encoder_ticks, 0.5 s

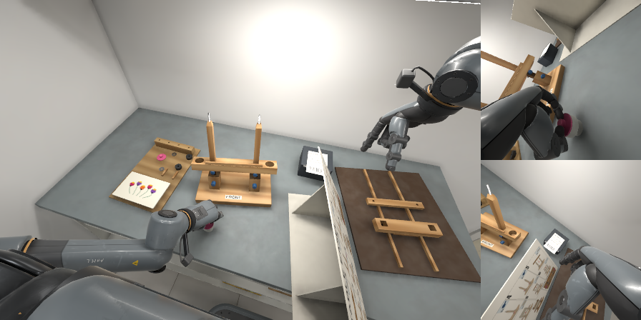R joints 101 81 -93 117 103 -70 53, 520 -192 337, -46 8 -89, 89 7 -45, 70, tips 17 -13 122, 29 103 124, 6 44 75, -13 40 67. L joints -8 73 -55 129 -19 -39 53, 371 211 39, 21 20 -96, -81 59 -5, 3, tips 15 -31 106, 25 -56 107, 6 -45 63, -14 -43 57. Torso joints 693. Base. Head 17 49. Camera 121 21 685, 63 19 -75, 29 -96 0
3195,2969,990,3376,3225,1254,2649,70,17,-13,122,29,103,124,6,44,75,-13,40,67,1962,2877,1425,3514,1834,1601,2655,3,15,-31,106,25,-56,107,6,-45,63,-14,-43,57,693,0,0,2048,2241,2605

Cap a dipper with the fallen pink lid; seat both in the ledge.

3196,2964,991,3371,3226,1252,2649,70,17,-13,122,29,106,123,6,44,75,-13,40,66,1961,2871,1420,3501,1835,1600,2651,0,18,-38,106,25,-50,106,6,-45,64,-13,-43,57,692,0,0,2048,2241,2605
